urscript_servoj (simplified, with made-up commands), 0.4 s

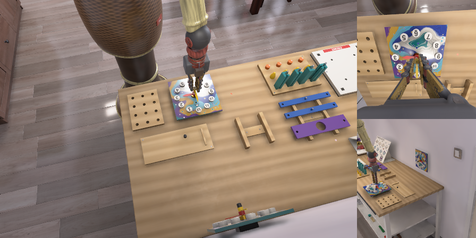R joints 32 30 43 87 0 19 25, 474 -271 97, 0 0 -100, 84 55 0, 13. Torso joints 414. Base. Camera 617 -806 884, -18 41 -89, 94 34 -3
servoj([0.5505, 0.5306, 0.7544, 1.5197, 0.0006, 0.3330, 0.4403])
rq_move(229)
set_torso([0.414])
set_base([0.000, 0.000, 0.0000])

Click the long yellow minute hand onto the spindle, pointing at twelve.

servoj([0.5533, 0.5408, 0.7605, 1.5144, 0.0106, 0.3153, 0.4106])
rq_move(241)
set_base([0.000, 0.000, 0.0002])
